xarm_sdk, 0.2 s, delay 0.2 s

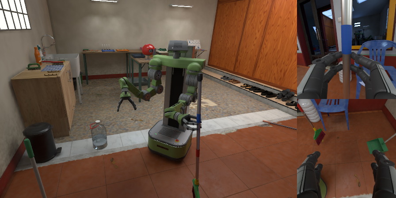R 547 -223 712, 49 45 -74, 67 -74 0, 126, tips 18 -74 147, 18 74 147, -18 74 147, -18 -74 147. L 648 394 800, 42 90 9, 91 -41 -11, 14, tips 18 15 146, 18 -16 146, -18 -15 146, -18 16 145. Base. Camera 1585 544 1347, -81 -44 -39, -48 88 2
right.set_servo_cartesian([547.1, -222.6, 712.4, -179.7, -42.0, 42.2])
right.set_gripper_position(850)
right.move_thumb(18.4, -73.9, 146.5)
right.move_index(18.4, 73.8, 146.9)
right.move_middle(-18.4, 74.3, 146.7)
right.move_ring(-18.4, -74.2, 146.8)
left.set_servo_cartesian([648.3, 394.5, 800.3, -48.4, -81.9, -66.0])
left.set_gripper_position(98)
left.move_thumb(17.7, 14.9, 145.9)
left.move_index(18.4, -15.6, 146.0)
left.move_middle(-18.4, -14.6, 146.1)
left.move_ring(-18.4, 15.8, 145.4)
base.move(0.0, 0.0, 0.0)

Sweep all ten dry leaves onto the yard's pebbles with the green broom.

right.set_servo_cartesian([546.6, -222.7, 712.8, -179.8, -42.0, 42.2])
right.move_thumb(18.8, -74.5, 146.5)
right.move_index(18.4, 74.4, 147.4)
right.move_middle(-18.4, 74.8, 146.8)
right.move_ring(-18.4, -74.3, 146.8)
left.set_servo_cartesian([647.8, 394.2, 801.6, -48.0, -81.6, -66.3])
left.set_gripper_position(1)
left.move_thumb(17.2, -11.1, 132.0)
left.move_index(19.4, 21.5, 124.0)
left.move_middle(-17.4, 21.3, 125.1)
left.move_ring(-17.4, -19.2, 125.4)
base.move(22.2, -0.6, 12.6)
